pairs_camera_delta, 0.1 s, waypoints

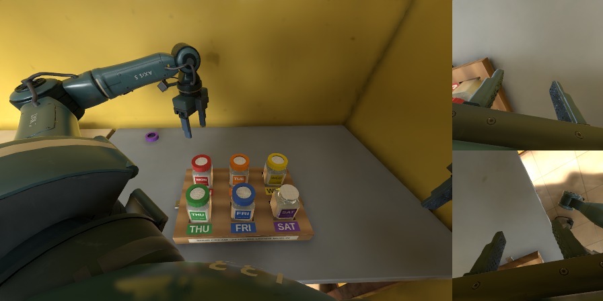R 368 122 277, 0 76 65, -22 64 -74, 70. L -101 -75 559, 0 75 66, 47 -58 66, 70. Base. Head 40 41. Camera 442, 0 -75 -66

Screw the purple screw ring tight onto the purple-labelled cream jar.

R: position x=+0 y=+1 z=+1 rotation rx=-0.1 ry=+0.1 rz=+0.2 | L: position x=-100 y=-30 z=+53 rotation rx=+0.3 ry=-4.7 rz=-3.9 | base forward=+0 left=+0 turn_left=+0.0
